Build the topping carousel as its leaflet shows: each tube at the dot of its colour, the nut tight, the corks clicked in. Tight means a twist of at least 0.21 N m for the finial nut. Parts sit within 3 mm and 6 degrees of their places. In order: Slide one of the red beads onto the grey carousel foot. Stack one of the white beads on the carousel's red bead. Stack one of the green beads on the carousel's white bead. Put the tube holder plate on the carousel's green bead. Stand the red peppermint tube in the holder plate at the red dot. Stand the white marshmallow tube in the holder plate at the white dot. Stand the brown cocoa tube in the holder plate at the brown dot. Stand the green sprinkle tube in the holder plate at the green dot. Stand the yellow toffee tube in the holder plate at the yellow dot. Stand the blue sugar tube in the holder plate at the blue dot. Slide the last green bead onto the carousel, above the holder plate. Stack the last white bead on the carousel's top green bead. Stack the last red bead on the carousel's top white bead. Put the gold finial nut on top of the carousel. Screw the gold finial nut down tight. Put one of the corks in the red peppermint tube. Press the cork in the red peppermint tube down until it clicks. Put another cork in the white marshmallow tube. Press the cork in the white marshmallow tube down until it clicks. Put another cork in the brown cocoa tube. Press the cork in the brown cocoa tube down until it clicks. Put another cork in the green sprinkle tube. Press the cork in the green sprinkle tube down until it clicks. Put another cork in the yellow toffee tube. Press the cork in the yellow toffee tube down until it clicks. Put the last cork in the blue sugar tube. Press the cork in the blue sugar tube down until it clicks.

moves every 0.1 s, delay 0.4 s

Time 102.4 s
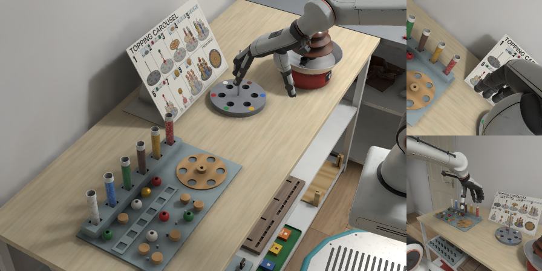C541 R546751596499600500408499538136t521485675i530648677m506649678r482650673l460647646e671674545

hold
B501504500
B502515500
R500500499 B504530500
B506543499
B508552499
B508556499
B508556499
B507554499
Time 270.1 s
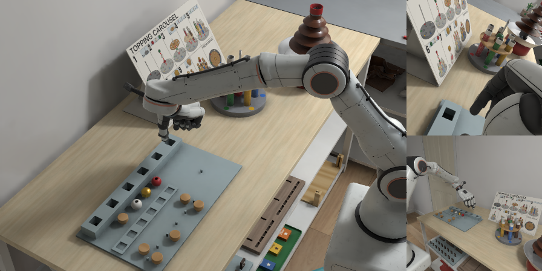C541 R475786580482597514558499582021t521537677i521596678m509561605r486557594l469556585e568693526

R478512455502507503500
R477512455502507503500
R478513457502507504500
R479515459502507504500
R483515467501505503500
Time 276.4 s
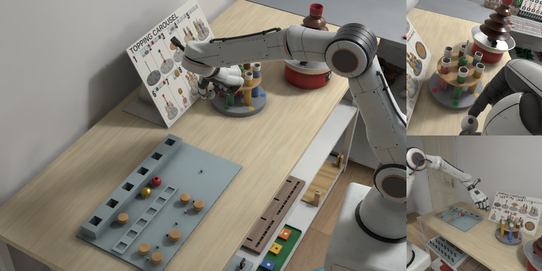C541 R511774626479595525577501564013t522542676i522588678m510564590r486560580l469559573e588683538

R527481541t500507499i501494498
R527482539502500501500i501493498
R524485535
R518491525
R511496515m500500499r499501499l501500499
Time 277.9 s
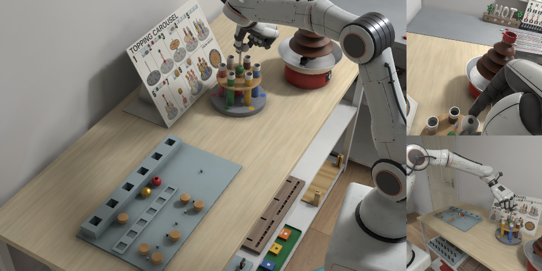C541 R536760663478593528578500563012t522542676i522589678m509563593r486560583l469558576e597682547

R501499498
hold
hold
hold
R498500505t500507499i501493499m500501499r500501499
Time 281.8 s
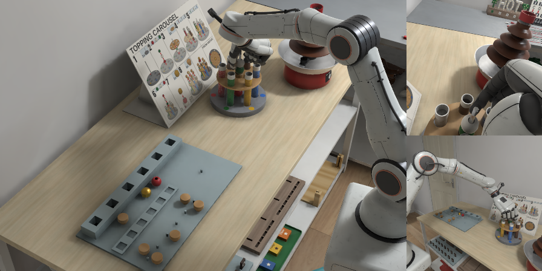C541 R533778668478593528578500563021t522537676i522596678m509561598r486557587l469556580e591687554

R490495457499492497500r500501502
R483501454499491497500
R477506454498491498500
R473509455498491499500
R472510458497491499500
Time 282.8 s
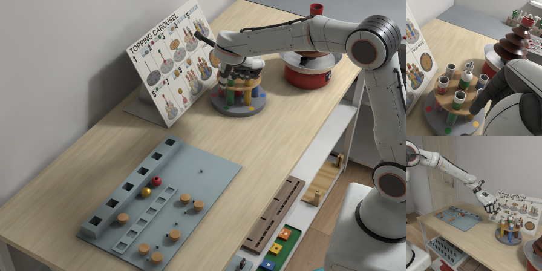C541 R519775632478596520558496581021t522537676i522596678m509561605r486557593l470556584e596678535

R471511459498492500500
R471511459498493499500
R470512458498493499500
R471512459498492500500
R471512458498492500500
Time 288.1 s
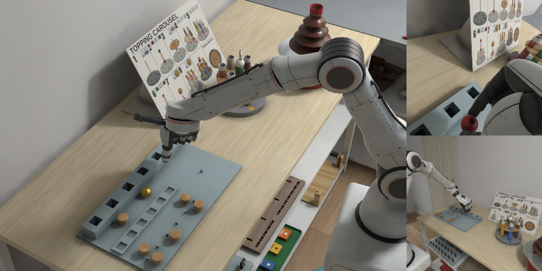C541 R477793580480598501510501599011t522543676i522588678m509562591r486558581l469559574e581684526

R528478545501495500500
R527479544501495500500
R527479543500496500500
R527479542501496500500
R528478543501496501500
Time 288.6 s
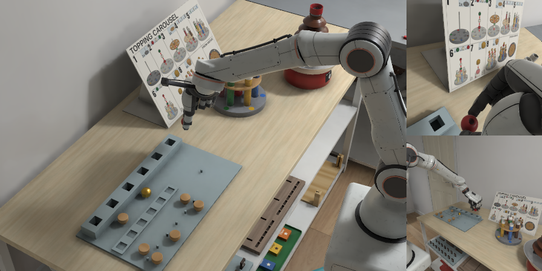C541 R492783604481598497499503600012t522543676i522588678m510564589r486561580l469559572e594678532

R528479543501496501500
R527480543502497501500
R527480543502497500500
R529481543501496500500
R530483543501496501500
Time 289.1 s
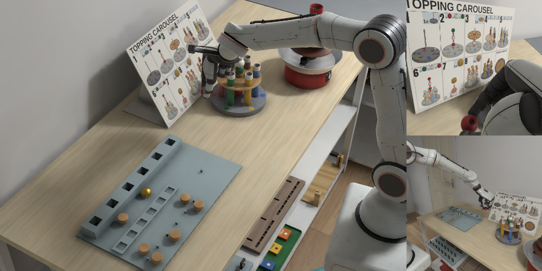C541 R506772628481598495490503599012t522543676i522588678m510564589r486561580l469559572e602677536

R531485543501497501500
R532488543501497501500
R532490542501496502500
R531493539501496502500
R526496531501497501500
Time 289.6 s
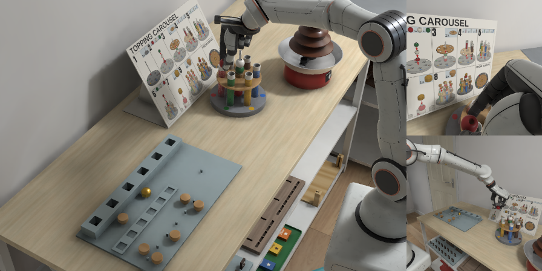C541 R522762652481598495482502598012t522543676i522588678m510564589r486561580l469559572e606678543

R519500521501498501500
R510501511501499501500
hold
R501498499
hold
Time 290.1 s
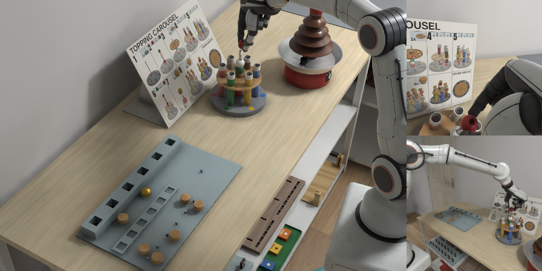C541 R536760670479598494475501597012t522543676i522588678m510564589r486561580l469559572e608681553

hold
hold
hold
R500499498
hold
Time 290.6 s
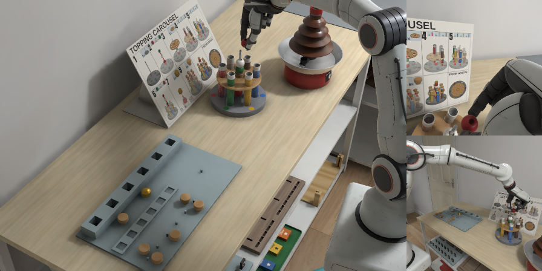C541 R537760672478597494475500597012t522543676i522588678m510564589r486561580l469559572e608681553

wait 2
R496500497t502511497i501489497m500500501l501500501
R492501495t503516495i502484495
R491502495t502516495
R493502496t502517496i503483495
R496502497m500500499l500500499
R499503498i502483495
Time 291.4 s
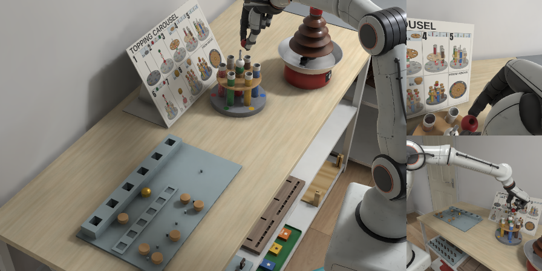C541 R535760671478597494475500597012t522543676i522588678m510564589r486561580l469559573e608681553

R500505499
R500506499
R501508499
R501512499
R500516500
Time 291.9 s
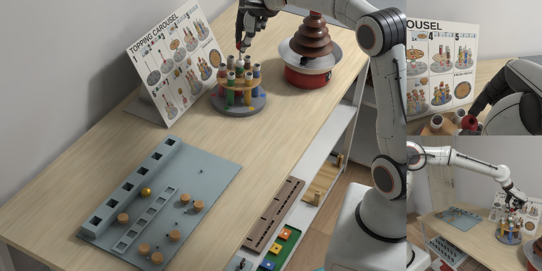C541 R533762670478597494476500597011t522544677i522588678m510564589r486561580l469559572e607681553

R500516499
R501516499
R501512499
R501504499
R501502499
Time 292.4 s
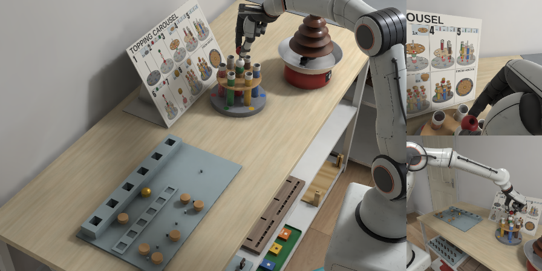C541 R533768670478597494475500597011t523543677i522587678m510564589r486561580l469559572e606682554

Rt500517495r499501499
hold
Rt500513497i502488497
R501501499t500504499i500496499r501500500
Rt500499500i500501500
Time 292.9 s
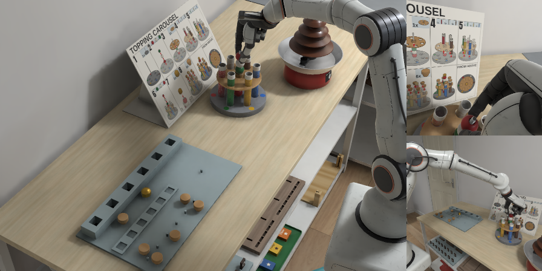C541 R533772670478597495475500597011t523543677i522587678m510564589r486561580l469559572e606682555

Rt500499500i500501500
Rt500498500i500502500
Rt500498500i500502500
R500498499t500495500i500505500m500499502r499499502l500499502
Rt500496500i500505500m500500503l501496504
Rt499498500m499498510r500497508l500499506
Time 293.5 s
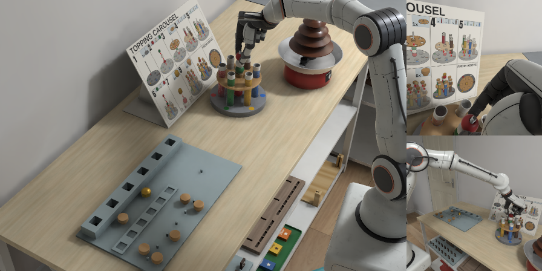C541 R533772670478597494475500597014t523541677i522589678m510564589r486561579l469559572e606683555

R501498499m499499506r500498505l502497506
R500493499m499499509r500496506l501499508
R499487499m500500507r500498505
R491488495500502499500m500500507
R482494489500505497500r500500503l501500502
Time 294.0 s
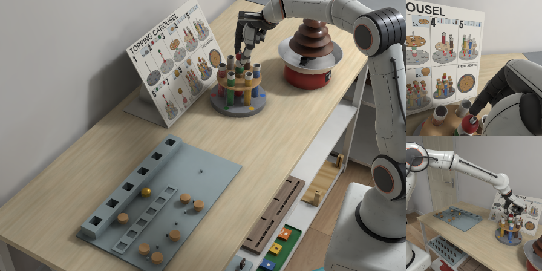C541 R533772670478597494475500597021t522537677i522595678m509562596r486558585l469557577e606683555

R472502480500507495500i499500500r500501502
R466507470499508494500r500501502
R465509462499507495500
R468509457500506495500
R472509454499506496500
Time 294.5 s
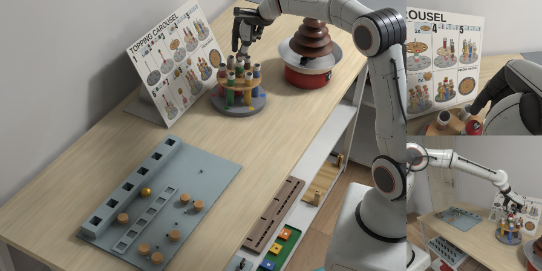C541 R527768667481598495480501598021t522537677i522596678m509561605r486556592l470555585e603682553

R474509454499505496500
R475510452499504496500
R476510452499504497500
R476511451499505497500
R476510452499505497500
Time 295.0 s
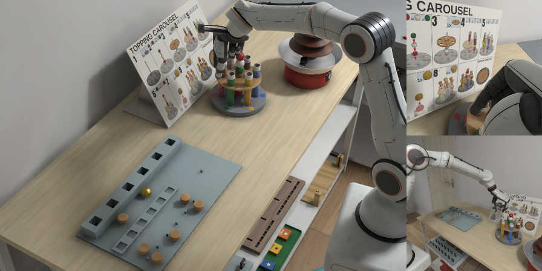C541 R510774646488599496494504600021t522537677i521596678m509561605r486557593l470555585e595682545

R476510453499505497500
R475511453499505497500
R474511453499505497500
R474510454500505497500
R475511454500506497500
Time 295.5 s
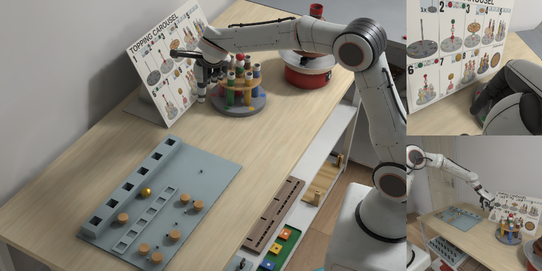C541 R497779620493600497504504600021t522537677i521596678m509561605r486557593l470555585e588682538

R475511455500506497500
R474511455500506498500
R474511455500506498500
R475512454500506498500
R476512454499506499500
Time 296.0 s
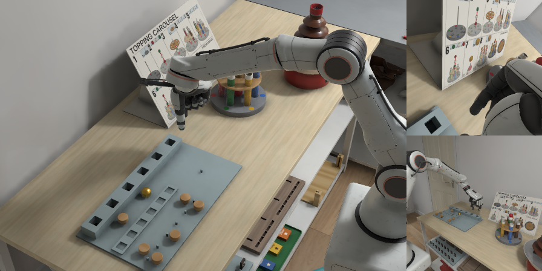C541 R483786595498600498515502599021t522537677i521596678m509561605r486557593l470555585e576688531

R476512454500506500500
R477513455500506500500i501500500
R478515456500505500500
R481515461500505500500
R486515471499504501500i499499500
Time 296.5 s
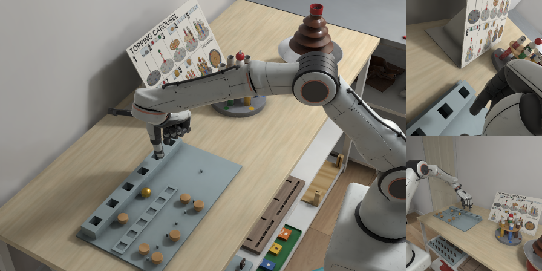C541 R469792570501600500527500596021t522537677i521596678m509561605r486557593l470555585e561699523

R492513483499502501500
R497508494
R500502499
hold
hold
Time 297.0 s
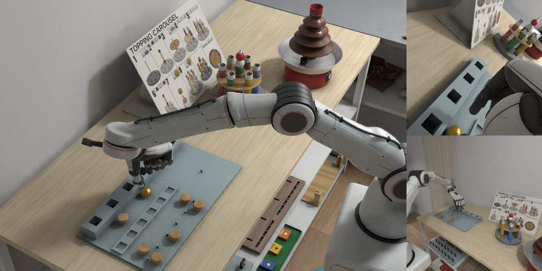C541 R459800550501600501537499593021t522537677i522596678m509561605r486557593l470555585e551712516

hold
hold
R501499501
R502499502
hold
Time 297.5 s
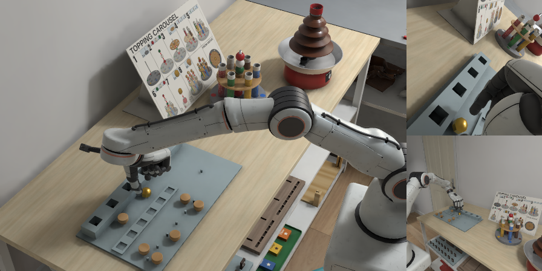C541 R458802548500600500536500593021t522537677i522596678m509561605r486557593l470555585e551713516

hold
R501499501
hold
R502502502
R503509505
R504516506
R504519506
R504517504
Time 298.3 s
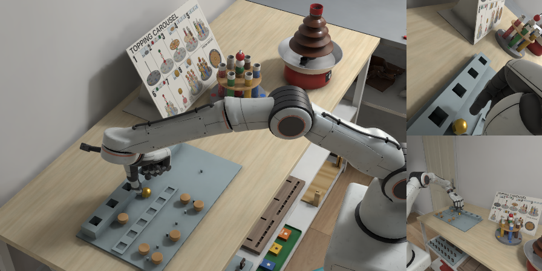C541 R458802549500600500536500593021t522537677i522596678m509561605r486557593l470555585e551712516

R502514502
R502511500
hold
R501500500
hold
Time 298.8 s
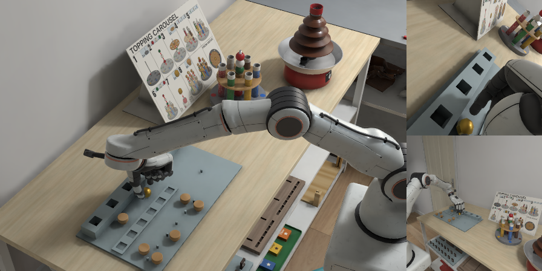C541 R459811551500600500537500593021t522537677i522596678m509561605r486557593l470555585e550714517

hold
Rt500505500i500494500
hold
Rt500506500i500493500
Rt500505500i500494500
Rt500501500i500496499
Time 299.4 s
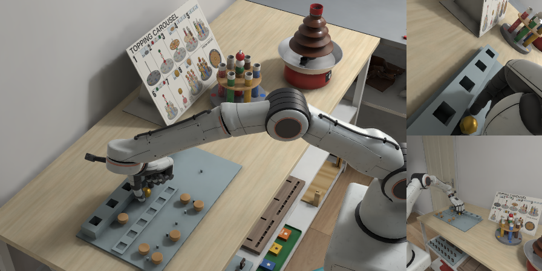C541 R459813551500600500537500593020t521538677i522595679m509561605r486557593l470555585e549715517

Rt500505499i501492498m500500499r500500499l500500498
Rt500508498i501490497m500500495r500500496l501500496
Rr500500496
R502497500m500500495r500500496l501501496
R502488500m500500496r500500496l501501496
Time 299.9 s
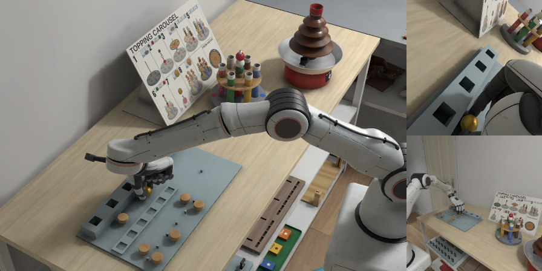C541 R459813552500600500537500593011t521543677i522589678m509561605r486557593l470555585e549715517

R502480502t501508498i501492498m500500496r500500496
R504478507500499500500m500500496r500501496l500501497
R509480515500498500500m500500496r500501496l500501497
R515480526499497499500m500500496r499501496l500501497
R521480534499496499500m500500496r499501497l500501497
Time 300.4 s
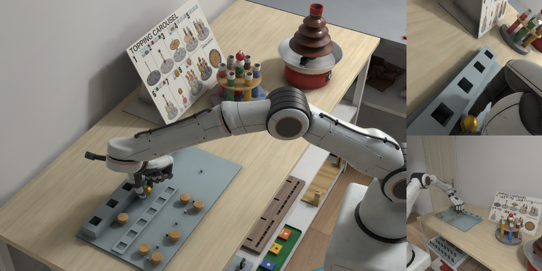C541 R460809551500600500536500593010t521544677i522588678m509562597r486557586l471556578e551713517

R524481540500496499500
R526482541500496499500m500501497r500502498l500501498
R526483541500496499500
R527483542500495499500
R527483542500495499500m500501500r499502499l500501500
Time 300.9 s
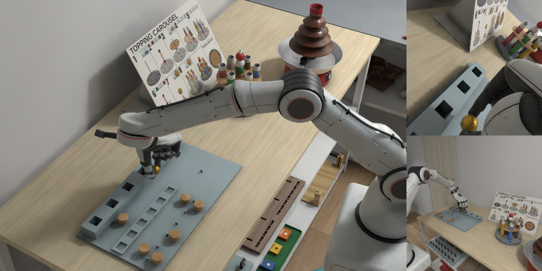C541 R468798566501600499531500595010t521544677i522588678m509562591r486558581l469558573e559701523

R526483542500496500500
R526483542500496500500
R527483543500495500500
R527483542500496500500
R526484541501496500500
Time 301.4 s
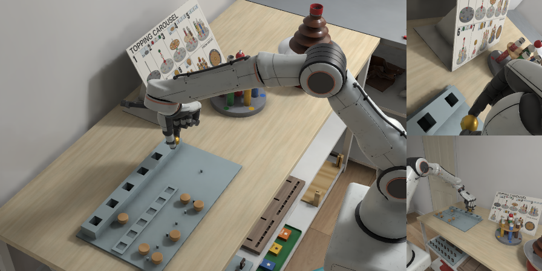C541 R482790589503600498522501598011t521544677i522588678m509564589r486561579l469560572e572691531

R526483541501496500500
R527483541501496500500
R527483542501496500500
R527484540501496501500
R527483540501496501500
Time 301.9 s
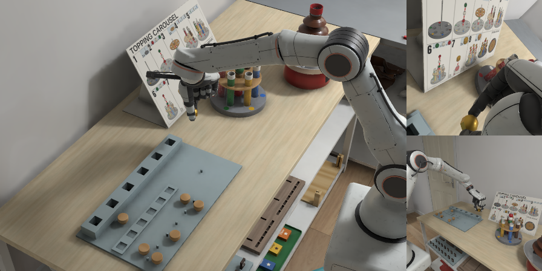C541 R496781612503600498513502599011t521544677i522588678m509564589r485561579l469560572e583685537

R527482541501496501500
R527482541501496501500
R527482541501496500500
R526480540501496500500
R526480540501497501500
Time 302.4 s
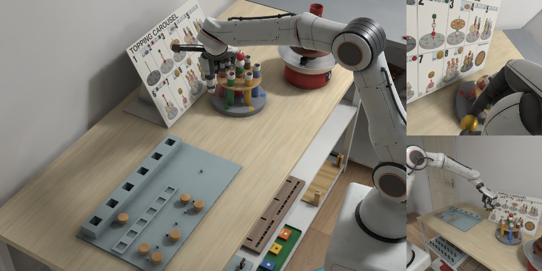C541 R511772635502600498505502600011t521544677i522588678m509564589r485561579l469560572e592682542

R527480539501497501500
R526480538502496501500
R524482535502496501500
R520486529501498501500
R513493519501499501500
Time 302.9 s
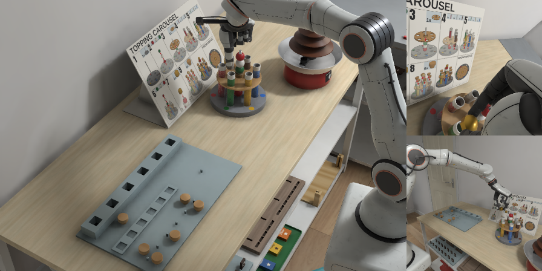C541 R525763657502600498497502600011t521544677i522588678m509564589r485561579l469560572e597682549

R508498510501499501500
R504499503
hold
hold
R500499499
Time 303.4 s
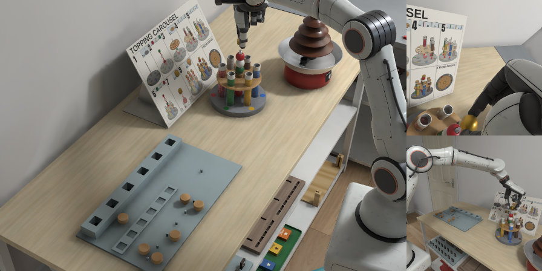C541 R533757671500600499492501600011t521544677i522588678m509564589r485561579l469560572e600684554

Rt501509498i501491498
R499502497t501513497i502487497
R498505494t501513496
R497505494t501512497
R498504495t501510497i502489497
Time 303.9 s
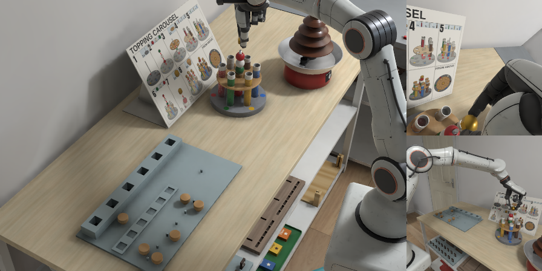C541 R534757671500600500492500600011t521544677i522589678m509564589r485561579l469560572e600684554

R499504496t501508498i501490497
R500504498t501507498
R501504499t501508498
R501505499t501511497i502489497
R501505499t501514497i502487497
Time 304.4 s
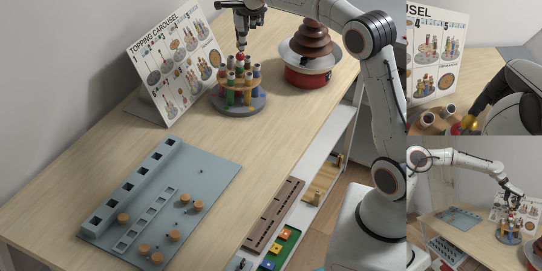C541 R532761669500600500492500600010t522545676i522589679m509564589r485561579l469560572e600684553

R501506499
Ri502486496
Rt502510497i501489497
R500501499t502508498i501492498
Rt502506498i501494498r500500501
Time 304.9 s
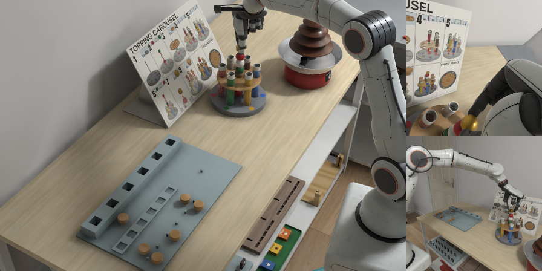C541 R532764669500600500492500600010t521545677i522588679m509564589r485561579l469560572e599684554

Rt501512497i502488497
Rt500502499i500498499m500500502r500499502l500499502
Rt500495500i500505500m500499503r500499502
Rt496496500i503504500m500499504r500499503l501499503
Rt490499500i510501500m500500504r500500503
R501498499t484505500i515495500m500500503l501500502
Rt484509500i515492500m500500503r500500502l500500502
Rt491509500i508491500
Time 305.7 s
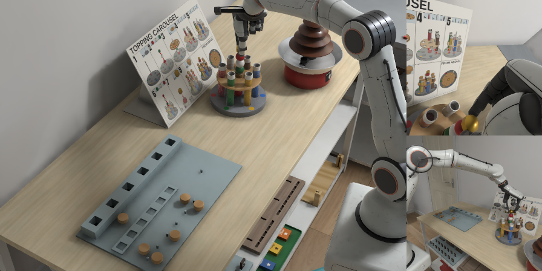C541 R532765669500600500492500600016t520541676i523592678m510563592r486559582l468559575e599684554

Rt501510500i500490499r500499502
Rt508512499i494488497m500500501l501500501
Rt510511499i493489497
Rt511507500i495492498m500500501l501500501
Rt511506499i495493497r500500501
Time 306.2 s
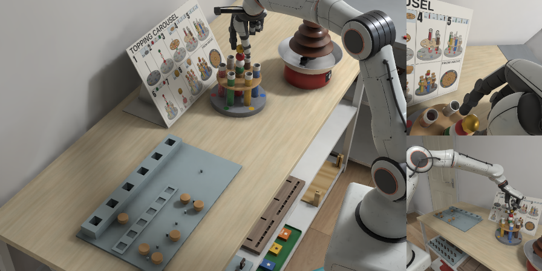C541 R532764669500600500492500600000t502551677i540581678m509563596r486559586l468558577e599684554

Rt513507499i495493497m500500501
Rt513507498i494492496
Rt513508497i493492496
Rt513509497i492491496l500500501
Rt513511496i493490496
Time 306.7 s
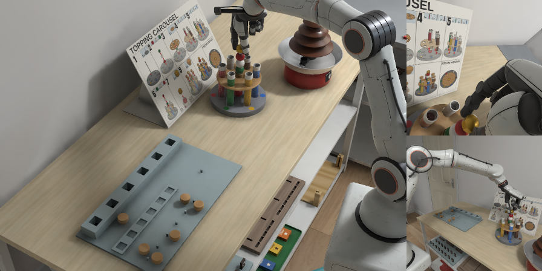C541 R532764669500600500492500600002t506549677i535583679m509563598r486559587l469558579e599684553

Rt512512497i495489497m500500501
hold
Rt503499500i498501500
Rt501496499i499504499
Rt499496499i501504499
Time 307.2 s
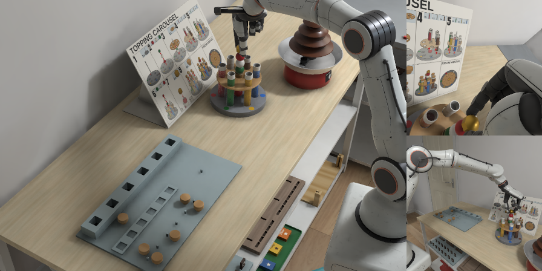C541 R532764669500600500492500600010t518544677i524588679m509563598r486559588l469558579e599684554

Rt493498500i507501500
Rt486503500i514497500
Rt483508500i516492500
Rt488510500i511491500
Rt497510500i502491499
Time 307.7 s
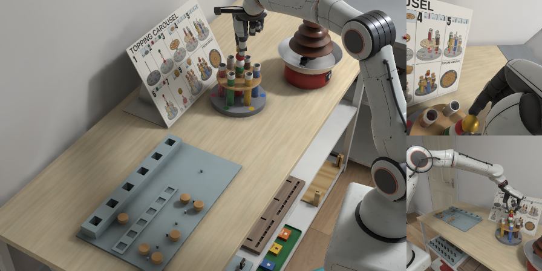C541 R532764669500600500492500600017t518540677i525592678m509563599r486559588l469558580e599684554

Rt506511499i496489498
Rt510512499i493488497
Rt511507500i494491498
Rt511507499i495492497
Rt512507499i495492497
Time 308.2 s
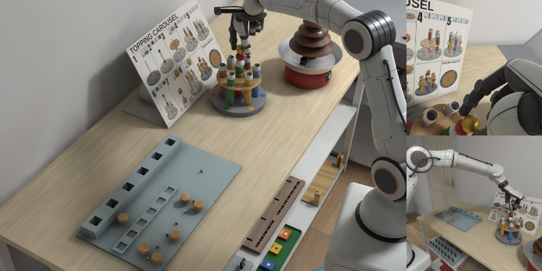C541 R532764669500600500492500600000t503552677i539581678m509563599r486559588l469558580e599684554

Rt513507498i494492496
Rt514508498i493492496
Rt514509497i492491496
Rt514510497i493490496
Rt512512496i494489496
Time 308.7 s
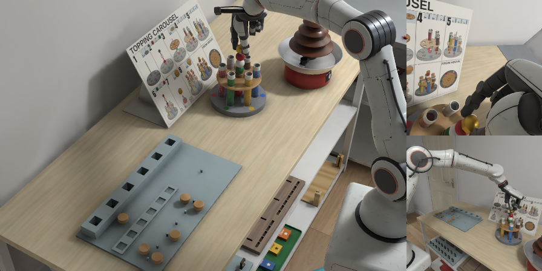C541 R532764669500600500492500600004t507549677i535584679m509563599r486559588l469558580e599684553

Rt511513496
Rt504500500i497500500
Rt502497500i499503500
Rt500496500i500504500
Rt495497499i504502499
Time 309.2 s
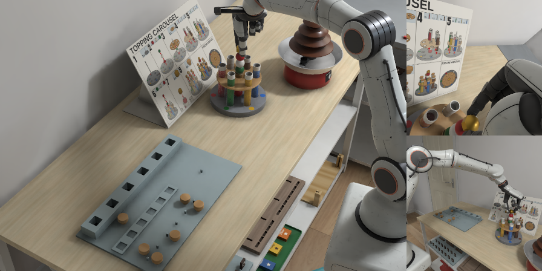C541 R532764669500600500492500600011t519544677i523589679m509563599r486559588l469558580e599684554

Rt488501500i511499500
Rt483507500i515494500
Rt485509500i514491500
Rt494510499i507491499
Rt503511499i499490498
